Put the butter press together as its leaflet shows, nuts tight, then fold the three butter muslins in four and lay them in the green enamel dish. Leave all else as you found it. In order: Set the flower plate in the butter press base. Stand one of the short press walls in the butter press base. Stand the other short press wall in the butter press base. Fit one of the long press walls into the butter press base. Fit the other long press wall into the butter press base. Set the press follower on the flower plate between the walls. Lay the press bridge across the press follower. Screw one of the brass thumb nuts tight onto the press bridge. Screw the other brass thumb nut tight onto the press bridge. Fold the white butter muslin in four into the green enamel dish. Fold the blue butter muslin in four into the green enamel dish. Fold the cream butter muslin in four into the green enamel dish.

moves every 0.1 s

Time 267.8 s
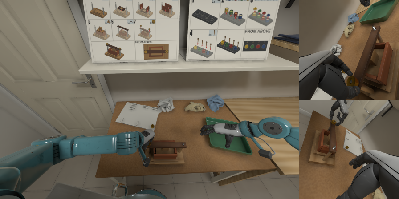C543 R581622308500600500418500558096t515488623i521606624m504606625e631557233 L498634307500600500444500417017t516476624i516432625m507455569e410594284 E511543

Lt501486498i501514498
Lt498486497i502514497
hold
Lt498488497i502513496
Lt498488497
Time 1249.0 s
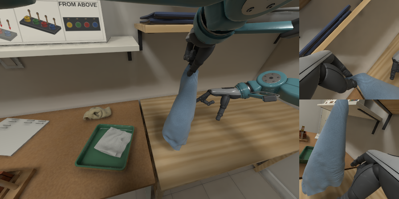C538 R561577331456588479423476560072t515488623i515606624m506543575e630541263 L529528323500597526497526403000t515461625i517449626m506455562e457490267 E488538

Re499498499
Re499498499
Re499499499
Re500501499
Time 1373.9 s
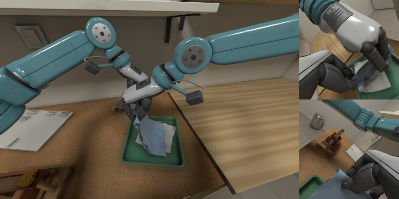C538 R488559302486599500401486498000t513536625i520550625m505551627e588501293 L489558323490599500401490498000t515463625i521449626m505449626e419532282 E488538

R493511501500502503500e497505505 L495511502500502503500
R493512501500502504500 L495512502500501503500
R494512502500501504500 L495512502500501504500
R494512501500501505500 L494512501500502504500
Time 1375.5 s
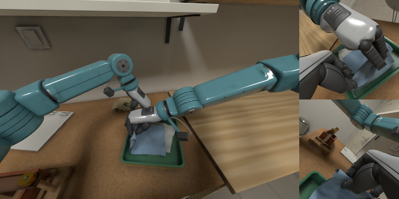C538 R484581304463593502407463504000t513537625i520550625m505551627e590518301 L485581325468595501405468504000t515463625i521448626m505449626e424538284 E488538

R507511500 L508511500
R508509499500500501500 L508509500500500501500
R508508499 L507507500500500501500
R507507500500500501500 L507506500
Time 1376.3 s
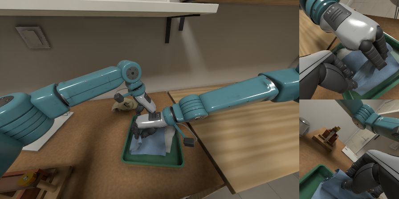C538 R489586304461592502408461504000t513537625i520550625m505551627e596525300 L490586325466594502406466504000t515463625i521448626m505449626e428540285 E488538

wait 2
L500500500
hold
R501501500 L501501500
R502503500 L502503500
R504504500500500501500 L504504500499500501500e504498501
R506506499500501501500 L506506500499501501500
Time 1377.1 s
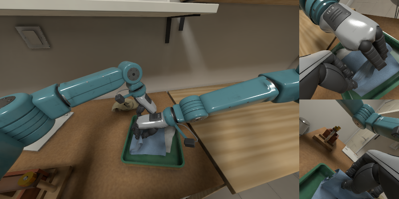C538 R490587304461592502408461504000t513537625i520550625m505551627e597525300 L491587325466594501406466504000t515463625i521448626m505449626e429540285 E488538

R508507499500501501500 L507506500500501501500
R508507500500501501500 L508507500500501501500
R508507499500500502500 L509507499500501501500
R509508499 L509508499500501502500
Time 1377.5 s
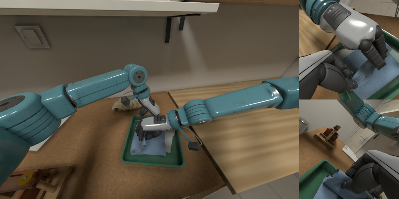C538 R493589304459591503409459505000t513537625i520550625m505551627e601530298 L494589324464593502407464505000t515463625i521448626m505449626e433541286 E488538

R509507499499500501500 L509508500
R509507499499501501500 L509507500500500502500
R509507499500501502500 L509507500
R510507500500500502500 L509507499501501502500
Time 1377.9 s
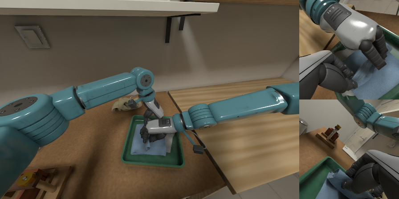C538 R497592303457590503410457506000t513537625i520550625m505551627e605532295 L498593324462592502408462506000t515463625i521448626m505449626e437542286 E488538

R509507500500500502500 L509507499501501503500
R509506499500500502500 L510506500500500503500
R510506499500500502500 L510506500500500502500
R509506500 L508505500500500502500
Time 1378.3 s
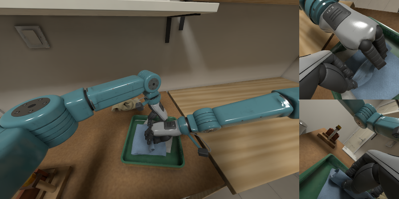C538 R501595303454589503411454506000t513537625i520550625m505551627e608532293 L502595324458591502409458506000t515463625i521448626m505449626e443543286 E488538

R506505500500500501500 L506504500500500502500
R505503500500500501500 L505503500
L504502500
hold
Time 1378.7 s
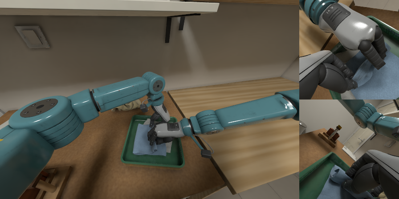C538 R503597303453588503412453505000t513537625i520550625m505551627e609532292 L504597324457590502410457506000t515463625i521448626m505449626e446543286 E488538

hold
hold
Rt505526489i500487494m500491495 Lt503474489i498515493m500506496
Rt503505497i501506500m499507498 Lt501495496i499497498m500491499
Rt502485500i500519501m500521499 Lt501516500i501479501m500479501
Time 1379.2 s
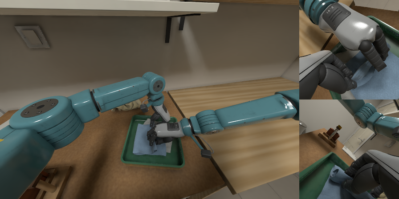C538 R503597303453588503412453505001t514538624i522553625m504555626e609532292 L504597324457590502410457506002t514461624i520446625m504444625e446543286 E488538

Rt501479500i500522501m500524499 Lt501522500i502480500m500477500
Rt500478501i499518500 Lt500522501i501481500m500483500
Rt500490500i500511499 Lt500510500m500493499
hold
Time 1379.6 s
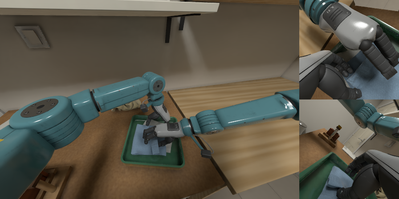C538 R503597303453588503412453506044t515517624i521575625m504576625e609532292 L504597324457590502410457506044t515483625i521425625m504424625e446543286 E488538

hold
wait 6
R501500500
hold
R502499500 L501499500
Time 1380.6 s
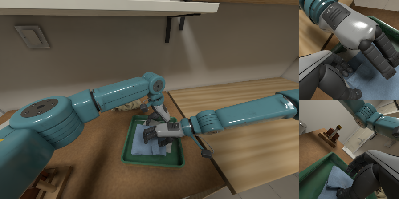C538 R503597303453588503412453506045t515517624i521576625m504576625e609532292 L504597324457590502410457506044t515483625i521424625m504424625e446543286 E488538

R502499499 L503498500501500501500
R502498499 L503498500
R503498500 L503498500
R503498500 L502498500
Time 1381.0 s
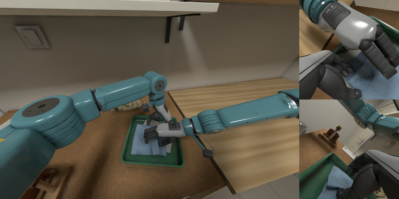C538 R504596303453588503412453506045t515517624i521576625m504576625e609530291 L505596324456590503411456506044t515483625i521424625m504424625e447542286 E488538

R503499500 L503498499
R503499500 L503498500
R502498500 L503498500
R502498499
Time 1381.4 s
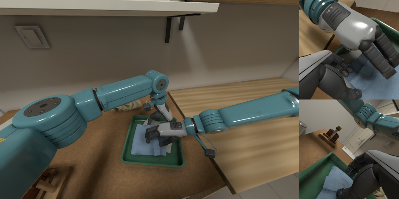C538 R505595303453588503412453506045t515517624i521576625m504576625e610528291 L506595324456590503410456506044t515483625i521424625m504424625e449542286 E488538

L501499500
R501500500
L501500500
hold
hold
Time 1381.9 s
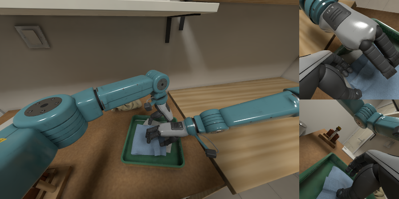C538 R506595303453588503412453506045t515517624i521576625m504576625e610528291 L507595324456590503410456506044t515483625i521424625m504424625e449542286 E488538

R500497499 L499499500500500499500
R501493498500501499500 L499497500500500497500
R502489497500501498500 L498496499500500494500
R503486496500501497500 L497495499499500493500
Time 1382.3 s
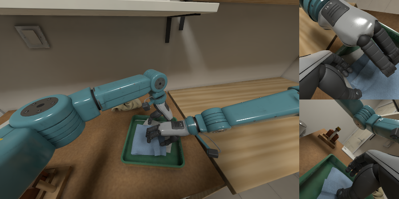C538 R506592302454589503411454506045t515517624i521576625m504576625e610526289 L506594324460592503409460506044t515483625i521424625m504424625e446542286 E488538

R504484496500501496500 L496494499499500491500e481500500
R506482497499501495500 L496493499499499489500e478498500
R507482498499501495500 L495494499499499488500e476502499
R509485500500501495500 L495496499499500488500
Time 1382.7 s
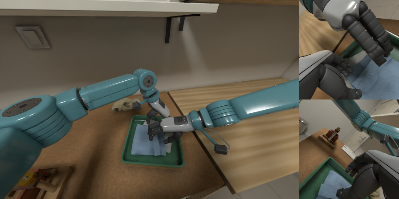C538 R509586301460592503409460508045t515517624i521576625m504576625e609513286 L505592323474597502404474505044t515483625i521424625m504424625e437543286 E488538

R513487503500501495500 L495497498499500488500
R516489506499501495500 L495498496499500488500
R520490508499501496500 L495498495499500488500
R525490510500501496500e489470479 L495499494500500489500
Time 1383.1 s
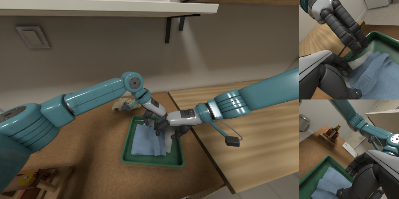C538 R516581303466594503406466510045t515517624i521576625m504576625e602496279 L504591322492600500400492506044t515483625i521424625m504424625e427548284 E488538

R528491511500501495500e495479480 L495499493500500489500
R529493511499500495500e499486483 L495499493499500488500
R528495511499500496500e502491486 L496500494499500488500
R527497510500501496500e504495487 L497501494499500490500
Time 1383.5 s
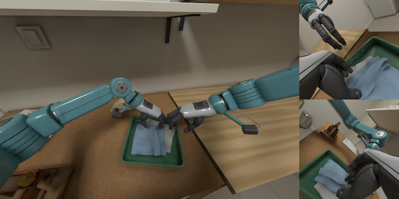C538 R528577308472596503405472511045t515517624i521576625m504576625e602489271 L503590319509600500401509505044t515483625i521424625m504424625e418554281 E488538

R526498510500502496500e506497488 L497501494499501492500
R526498509499502497500e507499490 L498502493499500493500
R526498509499502497500e508501490 L498503493499500494500
R525498509500502497500e508502490 L498504494500500494500
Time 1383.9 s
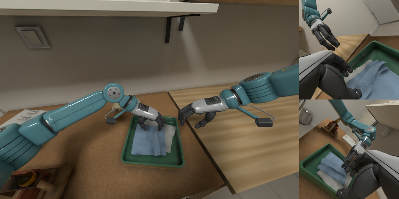C538 R540576312476597503404476513045t515517624i521576625m504576625e605489267 L502591316520598499402520506044t515483625i521424625m504424625e414559278 E488538

R525499509500502497500e508502491 L499505494500500494500
R525499509499503497500e508502492 L499506494499500494500
R525499508499503498500 L499506494499500495500
R523500507500502498500e506502494 L499507494500500495500
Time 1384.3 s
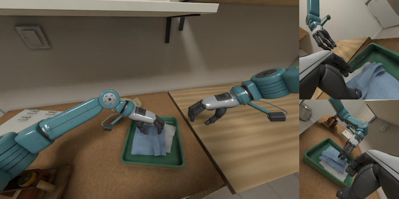C538 R550576315480598503404479517045t515517624i521576625m504576625e609490263 L502593313528596498404528505044t515483625i521424625m504424625e410564275 E488538

R519500506500501498500e506504495 L500507495500500496500
R497499499500500500500e500500500 L498500499500500500500
L499499499
hold
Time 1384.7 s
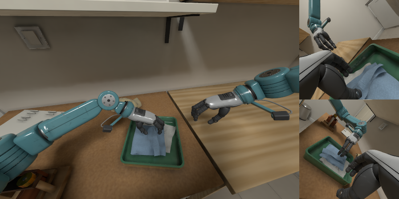C538 R553576316480598504404480518045t515517624i521576625m504576625e609491262 L502593313529596500405529506044t515483625i521424625m504424625e410565275 E488538

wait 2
L499500499500500500500
Le499496501
hold
Le498492501
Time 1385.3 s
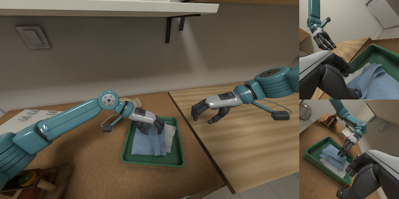C538 R553576316480598504404480518045t515517624i521576625m504576625e610491262 L502593313529596500405529506044t515483625i521424625m504424625e410564275 E488538

hold
hold
hold
L500500501
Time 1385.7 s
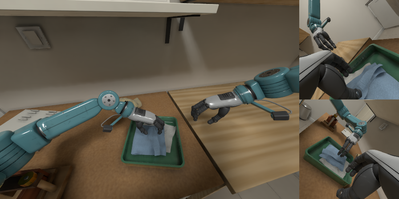C538 R553576316480598504404480518045t515517624i521576625m504576625e609491263 L502593314529596500405529506044t515483625i521424625m504424625e409562275 E488538

L500500500
Le497491502
Le495478504
Le495470504
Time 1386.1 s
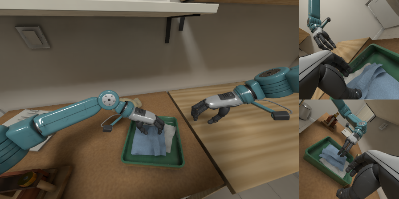C538 R553576316480598504404480518045t515517624i521576625m504576625e610491262 L502593313529596500404529506044t515483625i521424625m504424625e408558276 E488538

Le497469504
Le499471504
Le500472504
Le502472503
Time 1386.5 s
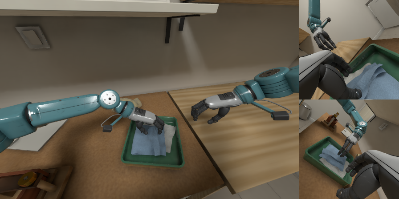C538 R553576316480598504404480518045t515517624i521576625m504576625e610491263 L502593313529596500404529506044t515483625i521424625m504424625e407545278 E488538

Le503478502
hold
hold
hold
hold
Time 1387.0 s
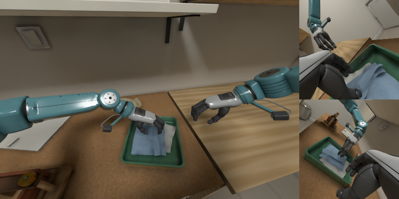C538 R553576316480598504404480518045t515517624i521576625m504576625e609491263 L502593314529596500405529506044t515483625i521424625m504424625e408540278 E488538

hold
R500497500 L500501500
R500493499e502495498 Le502498498
R500489499e503492498 L500501500e504496497
R501486499e503489499 Le505496496
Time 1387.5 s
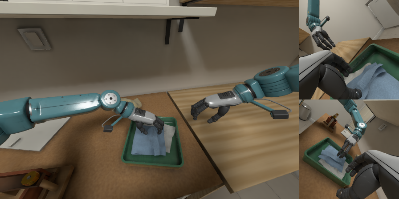C538 R552576317480598504404480518045t515517624i521576625m504576625e610491263 L502595315529596500405529506044t515483625i521424625m504424625e409541279 E488538

R500485500e502487499 Le506497495
R500482500501500500500e501484498 Le507495494
R500481500e501483498 Le508495494
R500480500e501483499 Le508494493
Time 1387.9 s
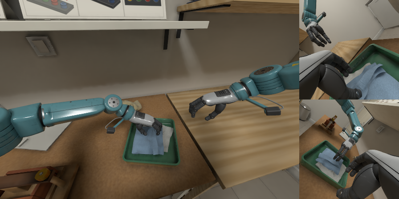C538 R552576321480598505404480518045t515517624i521576625m504576625e609493266 L501603319529596500405529506044t515483625i521424625m504424625e410547280 E488538

R500481500e501483499 Le508494493
R500481500e500483499 Le508494493
R500483500e500485500 Le508494494
R500485501499500500500e500487500 L500500500e507495495
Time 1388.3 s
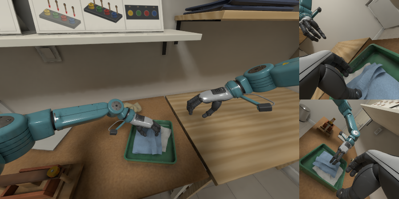C538 R551576325480598505404480517045t515517624i521576625m504576625e609494270 L500612323529596500405529506044t515483625i521424625m504424625e413553282 E488538

R500488501e500490500 L500499500e505496496
R500492501e501493500 Le504496497
R500496501 L500499500
hold
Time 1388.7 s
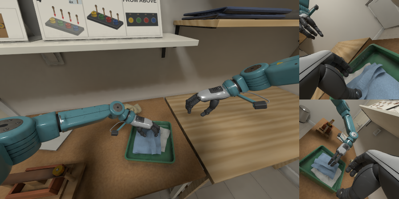C538 R550577328480598504404480518045t515517624i521576625m504576625e608495272 L500616325529596500405529506044t515483625i521424625m504424625e414556282 E488538

hold
hold
hold
L500501499
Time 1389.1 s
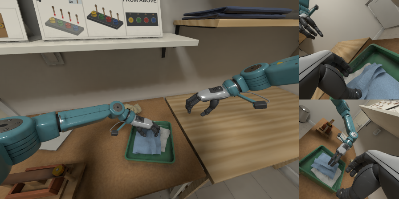C538 R550577328480598504404480518045t515517624i521576625m504576625e609495272 L500616325529596500405529506044t515483625i521424625m504424625e414556282 E488538

L500503497500500499500
L500505496499500498500
L500506496499500498500
L501507496499500498500
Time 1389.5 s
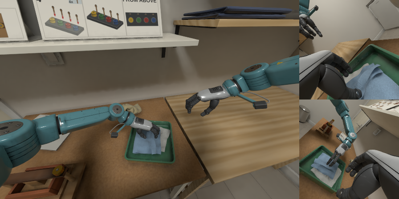C538 R550577328480598504404480518045t515517624i521576625m504576625e609495272 L500618323531595499405531506044t515483625i521424625m504424625e414558281 E488538

L501507497
L501507498
L501507498
L502507499
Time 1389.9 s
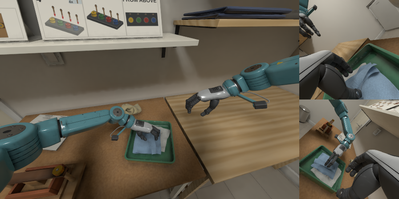C538 R550577328480598504404480518045t515517624i521576625m504576625e609495272 L500621322532595498405532506044t515483625i521424625m504424625e414561281 E488538

L502505500
L501503500
hold
hold
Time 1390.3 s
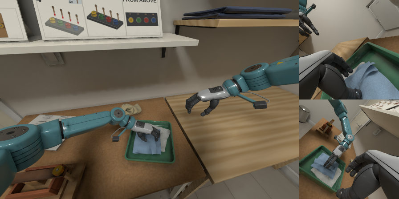C538 R550577328480598504404480518045t515517624i521576625m504576625e609495272 L501623322532595498405532506044t515483625i521424625m504424625e414562281 E488538

hold
L501499500
L502499500
L504500499
L505500499500500499500
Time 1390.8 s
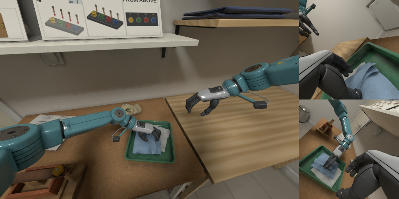C538 R550577328480598504404480518045t515517624i521576625m504576625e609495272 L502622322532595498406532506044t515483625i521424625m504424625e415562281 E488538

L506500499
L506500500
L505500500499501500500
L505499500
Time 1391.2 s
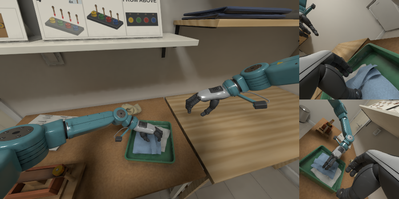C538 R550577328480598504404480518045t515517624i521576625m504576625e609495272 L504622322533594497406533506044t515483625i521424625m504424625e417563281 E488538

L506499500500500500500
L506498500e503503499
L505498499
L505498499
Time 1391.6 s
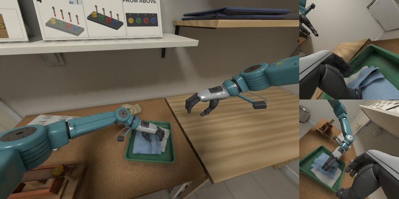C538 R550577328480598504404480518045t515517624i521576625m504576625e609495272 L507622322533594498406533506044t515483625i521424625m504424625e418564282 E488538

L504498500
L503498500
hold
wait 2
L501500500
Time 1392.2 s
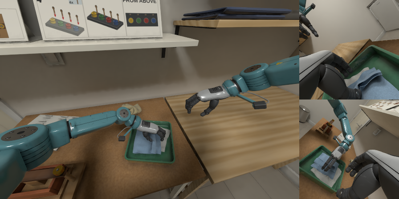C538 R550577328480598504404480518045t515517624i521576625m504576625e609495272 L508621322533594498406533506044t515483625i521424625m504424625e419563282 E488538

L502500500
L504500499
L506499499
L506499499500500499500
